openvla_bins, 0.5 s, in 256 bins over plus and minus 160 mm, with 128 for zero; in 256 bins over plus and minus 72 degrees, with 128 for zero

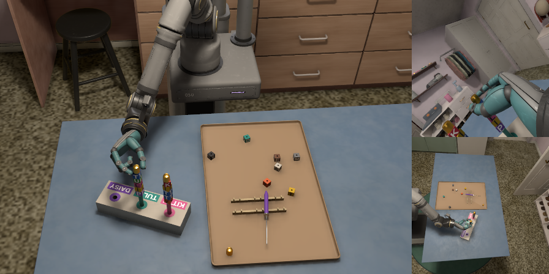R -161 71 1103, 52 64 -56, -85 37 -37, 11, tips 13 23 105, 12 56 106, 5 36 62. Base. Camera 1852, 0 -70 -71

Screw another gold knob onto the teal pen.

127 129 128 129 103 102 32 128 128 128 128 128 128 128 128 128 128 128 128
